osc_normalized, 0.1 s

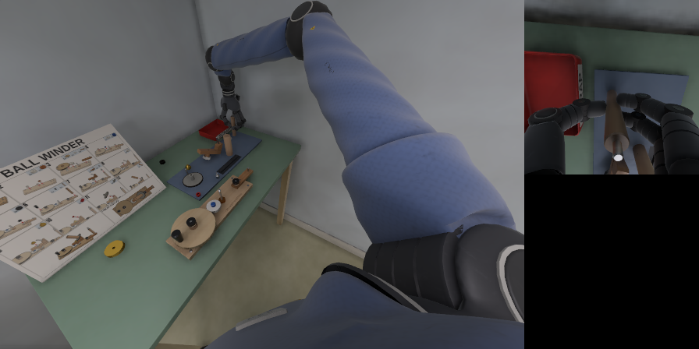R 1002 -299 65, 0 0 -100, -84 -54 0, 10, tips 0 -18 159, 15 16 160, -15 14 160. Base. Camera 131 -42 577, 63 -32 -71, -45 -89 0

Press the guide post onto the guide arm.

[0.001, -0.003, 0.068, 0.000, 0.000, 0.000, 1.00, 0.000, 0.000, 0.000, 0.000, 0.000, 0.000, 0.000, 0.000, 0.000, 0.000, 0.000, 0.000]
